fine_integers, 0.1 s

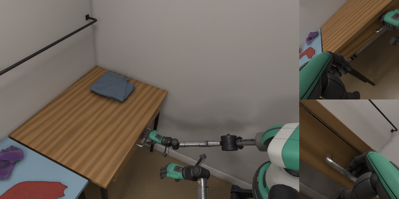R 771 -167 743, 66 -3 -75, 75 0 66, 32, tips 15 21 124, 21 71 126, 4 66 123, -12 72 121, -27 73 110. L 507 105 929, 9 -1 -100, -99 10 -9, 50, tips 15 -14 125, 21 -79 125, 4 -79 126, -13 -79 122, -27 -82 109. Base. Camera 466 682 1952, 25 -69 -67, -91 -41 9
77116,-16735,74323,18092,17803,6426,3234,1531,2105,12433,2090,7101,12561,435,6578,12336,-1236,7172,12125,-2740,7329,10966,50743,10549,92864,-20601,22888,-1051,4978,1512,-1447,12461,2114,-7928,12543,419,-7922,12561,-1283,-7942,12179,-2723,-8193,10905,0,0,0

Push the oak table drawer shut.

77039,-16770,74579,18071,17831,6407,4012,1520,2155,12432,2081,7139,12586,435,8378,12636,-1235,7202,12122,-2751,7354,10966,50743,10558,92910,-20599,22885,-1055,5005,1502,-1458,12461,2127,-7971,12543,423,-7905,12557,-1270,-7988,12210,-2714,-8198,10902,22,-7,-1
